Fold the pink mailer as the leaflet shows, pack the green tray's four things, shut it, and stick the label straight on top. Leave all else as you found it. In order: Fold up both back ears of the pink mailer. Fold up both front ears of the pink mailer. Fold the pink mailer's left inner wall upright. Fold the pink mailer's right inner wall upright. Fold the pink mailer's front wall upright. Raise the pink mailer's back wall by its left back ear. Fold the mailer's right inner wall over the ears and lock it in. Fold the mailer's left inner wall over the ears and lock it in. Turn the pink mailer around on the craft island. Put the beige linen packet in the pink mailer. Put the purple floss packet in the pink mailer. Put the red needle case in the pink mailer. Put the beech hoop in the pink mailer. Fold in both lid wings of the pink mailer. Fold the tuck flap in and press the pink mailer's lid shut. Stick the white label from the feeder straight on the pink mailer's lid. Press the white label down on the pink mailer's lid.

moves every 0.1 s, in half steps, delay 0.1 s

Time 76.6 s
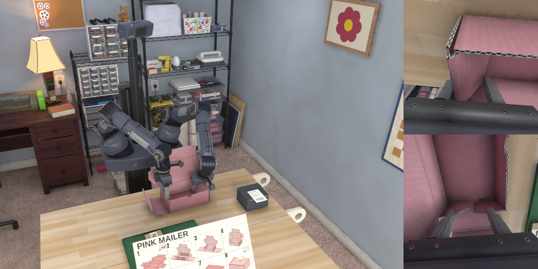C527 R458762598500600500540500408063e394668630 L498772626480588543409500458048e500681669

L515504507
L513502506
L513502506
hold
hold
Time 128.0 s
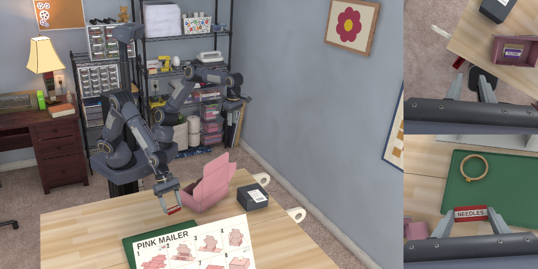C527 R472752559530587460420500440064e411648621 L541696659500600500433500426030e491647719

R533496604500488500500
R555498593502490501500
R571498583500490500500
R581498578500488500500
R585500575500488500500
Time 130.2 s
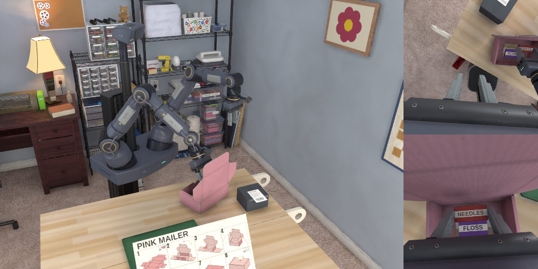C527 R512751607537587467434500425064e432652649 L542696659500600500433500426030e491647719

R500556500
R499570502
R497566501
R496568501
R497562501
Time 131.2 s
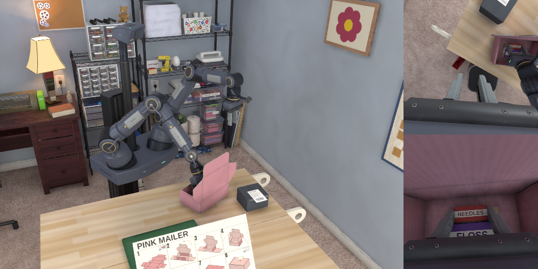C527 R512774607538587467434500425064e445663650 L541696659500600500433500426030e491647719

R497500501500500500514
hold
hold
hold
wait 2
R498482499
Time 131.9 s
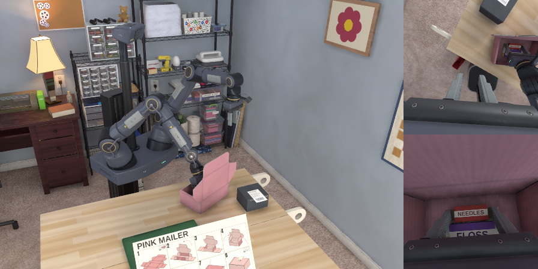C527 R512775608537587467434500425078e445664650 L542696659500600500433500426030e491647719

R498452499
R493422496
R482408485
R464418463
R443444438
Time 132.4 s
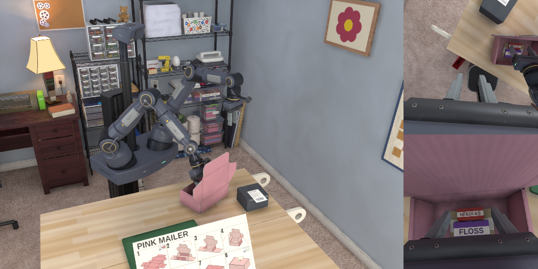C527 R511761606538587467434500425078e437656649 L542696659500600500433500426030e491647719

R428474421
R424490418
R424498418
R422498417
R422498417500502500500
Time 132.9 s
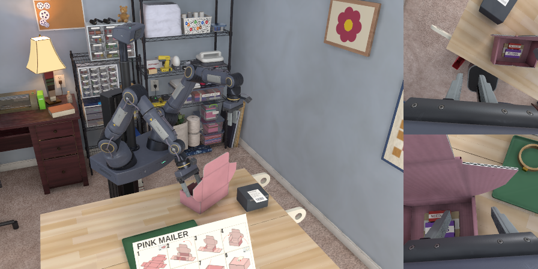C527 R493754587538587467434500425078e422648634 L542696659500600500433500426030e491647719

R422498417502506501500
R421500414503512503500
R426500414504520506500
R439500406506524506500
R464498399506524506500
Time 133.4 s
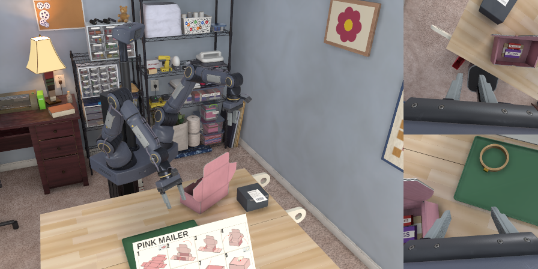C527 R473754566533588466428500431078e409648620 L541696659500600500433500426030e491647719

R490496393506526506500
R519496394506526506500e536550449
R536496400507524504500e549562449
R542496400507524504500e557574450
R544500407505524504500
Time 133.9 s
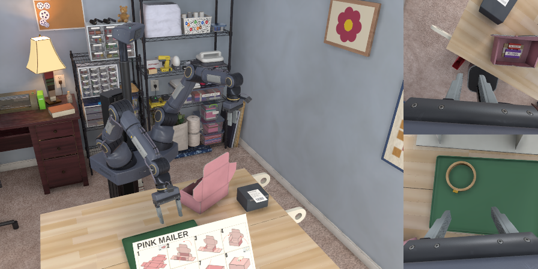C527 R472753538520592466414500449078e414658607 L541696658500600500433500426030e491647719

R543508411505524504500
R536524425504520501500
R522546455502512501500
R506556481
R501534496
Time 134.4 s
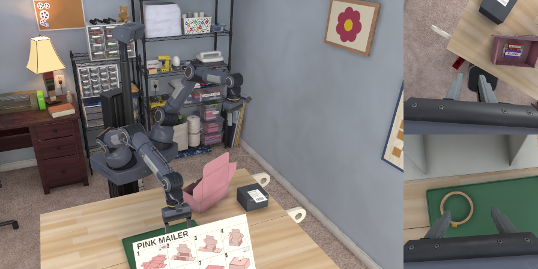C527 R481759518511594468406500465078e427681596 L541696658500600500433500426030e491647719

hold
R499498502
hold
R497500501500500500460
R497502501500500500460
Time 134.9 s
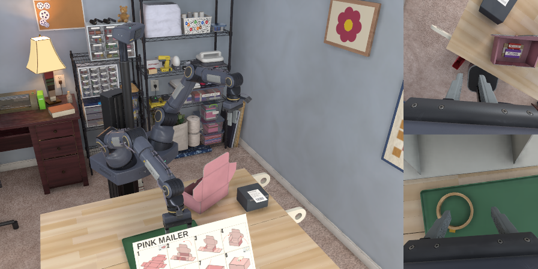C527 R481764517512594468406500465078e427684595 L541696659500600500433500426030e491647719

R497506501501500498460
R497510501
R497514501500500500460
R497526501500500500463
R497538501
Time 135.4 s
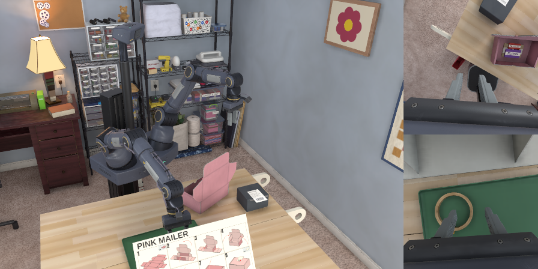C527 R481766517512594468406500465047e427685594 L541696658500600500433500426030e491647719

R497544501
R497542501
R497530501
R499514502
R499504504
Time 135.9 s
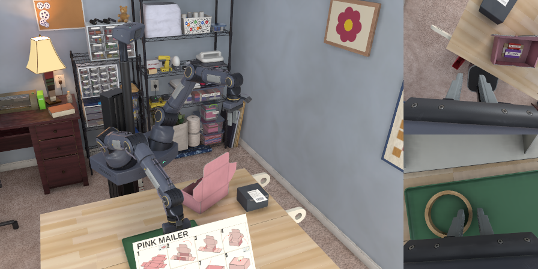C527 R481777517512594468406500465024e429690593 L541696658500600500433500426030e491647719

hold
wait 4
R499498502
hold
R499498504
R499498504
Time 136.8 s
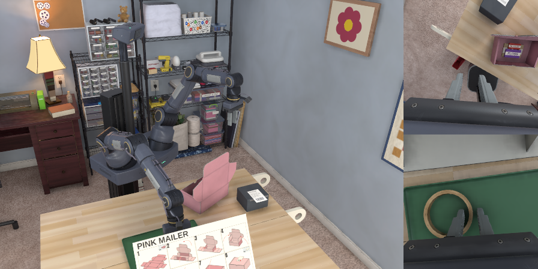C527 R481777517512594468406500465024e429690593 L541696658500600500433500426030e491647719

hold
R499498502500500500476
hold
hold
hold
hold
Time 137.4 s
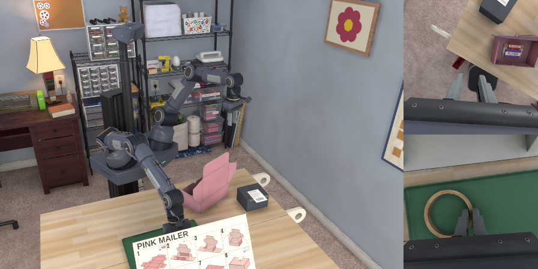C527 R481777518512594468406500465007e429690593 L541696658500600500433500426030e491647719

hold
hold
R497476501
R496444499
R494410504500502500500
R489396515500506500500
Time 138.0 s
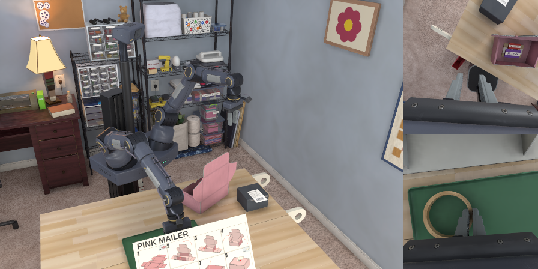C527 R481772517512594468406500465006e428688593 L541696658500600500433500426030e491647719

R476406539500510500500
R459432566500512500500
R446460585500512500500
R438478597500512500500
R437492599501512503500
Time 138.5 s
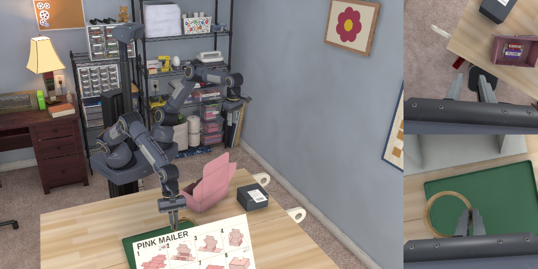C527 R474753529510594467404501473006e421666605 L541696659500600500433500426030e491647719

R437498599501512503500
R442500598502512501500
R444498604500512500500
R462498606500512500500
R484498609501512503500
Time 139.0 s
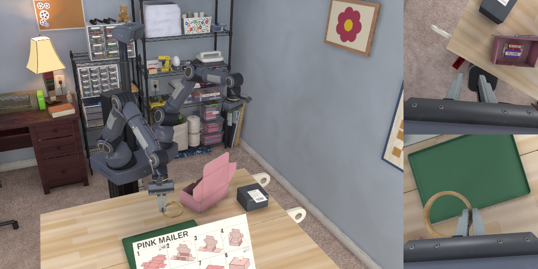C527 R459752555506594466401501483006e413649622 L541696658500600500433500426030e491647719

R517500605501512503500
R546500600500512500500
R566500592500510500500
R575498584
R580500582
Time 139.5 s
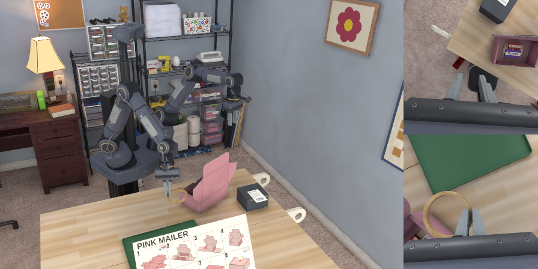C527 R466752581502594466400500493006e417645638 L541696659500600500433500426030e491647718

R579500579
R579500579
R579500579
R573500573
R562498565
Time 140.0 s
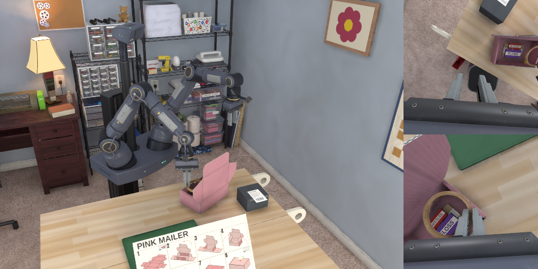C527 R487752602502594466400500494006e429650650 L542696659500600500433500426030e491647719

R539498541
hold
R499500502
hold
hold
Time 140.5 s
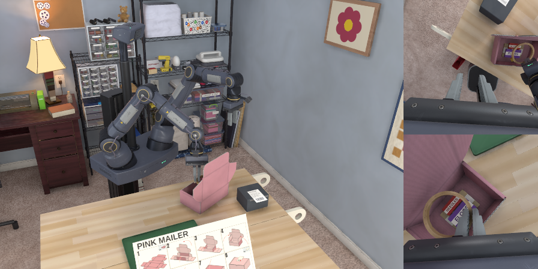C527 R497752611502594466400500494006e434653654 L542696659500600500433500426030e491647719

hold
R496498499
R495498496
hold
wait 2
R498534499
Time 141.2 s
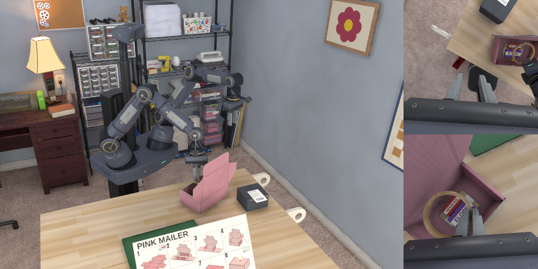C527 R497752610502594466400500494006e434653654 L542696659500600500433500426030e491647719

R498570499
R498588499
R498580499
R496558499
R497530501
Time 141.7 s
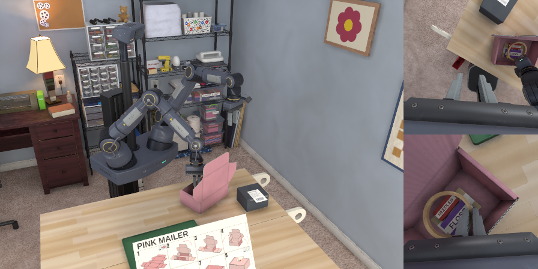C527 R497768610502594466400500494006e442660654 L542696659500600500433500426030e491647719

R497508501
hold
hold
hold
R497500501500500500514 L496502494498510499500
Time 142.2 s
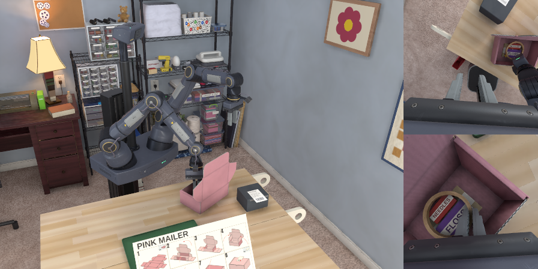C527 R497772610502594466400500494006e444662654 L542696659500600500433500426030e491647719

R497494501 L493506489499522497500
R497468501 L492510485497532497500
R498436499 L493512483495536496500
R496406494 L493514483495538496500
R493396489 L493514483495536496500
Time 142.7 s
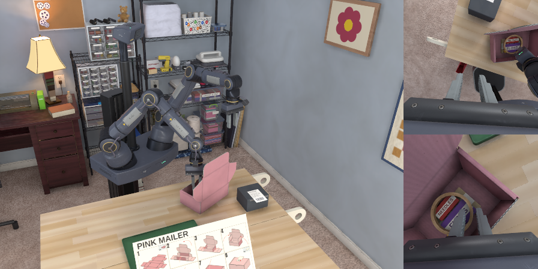C527 R497763610502594466400500494020e441659654 L541698656502600497417500444030e492647719

R492408480500490500500 L493514483495538496500
R491432476502478501500 L493514483495538496500
R491458478502470501500 L493512483494538498500
R493470483502464501500 L493514483496538499500
R494476485502462501500 L495514484494536498500
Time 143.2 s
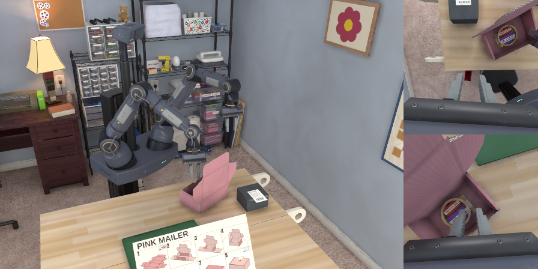C527 R495745605508594468403500477020e428649649 L540702651502600492403500475030e493648720

R494478485502460501500 L493514483494536498500
R492480485502460501500 L493512483494538500500
R492480485502460501500 L491514482496538501500
R493480483502462501500 L493514483496536501500
R493478483502460501500 L493514483494538500500
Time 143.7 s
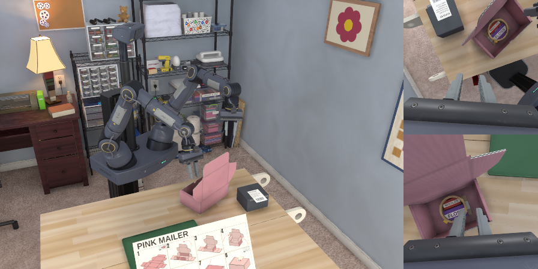C527 R494740601518595474417500444020e420645640 L539706646499599487400500508030e495649720

R492478485502460501500 L492512485494538500500
R492480487500462500500 L492514485495538503500
R492480485499462502500 L492514485495538503500
R493480483501460503500 L492514485495538503500
R492480485502460501500 L492514485495536503500
